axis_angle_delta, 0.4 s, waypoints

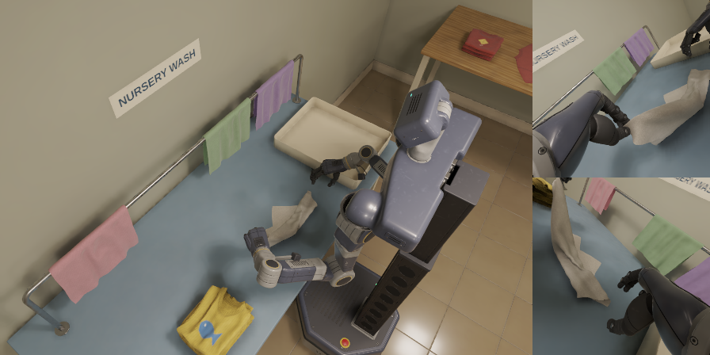R 345 -136 880, 21 24 -95, 79 53 31, 63, tips 15 8 124, 24 86 126, 6 86 125, -10 40 66, -21 39 60. L 369 302 982, 32 -27 -91, -70 58 -42, 0, tips 15 -35 125, 24 -49 125, 8 -49 126, -10 -43 56, -22 -42 51. Base. Camera -19 852 2218, 34 -51 -79, -81 -58 3

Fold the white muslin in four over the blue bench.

right position: -0.9 -0.9 2.2; rotation: 0.20 0.63 0.75 0.1; thumb: 0.0 0.1 0.0; index: 0.0 0.0 0.0; middle: 0.0 0.0 0.0; ring: 0.0 0.0 0.0; little: 0.1 0.0 0.0
left position: 0.0 0.0 0.0; thumb: 0.2 -2.3 -0.8; index: -0.3 0.9 -0.4; middle: -0.3 1.1 -0.6; ring: 0.0 0.0 0.0; little: 0.0 0.0 0.0
base: 0.0 0.0 0.0
